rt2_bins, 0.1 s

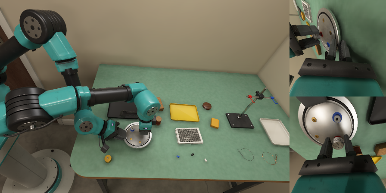R 799 48 47, 0 0 -100, -6 100 0, 34. L 700 20 22, 80 6 -60, -60 -5 -80, 12. Camera 758 -342 708, 5 67 -74, 100 3 9

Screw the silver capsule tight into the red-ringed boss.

0 128 128 128 128 128 88 177 128 128 128 128 128 128 231
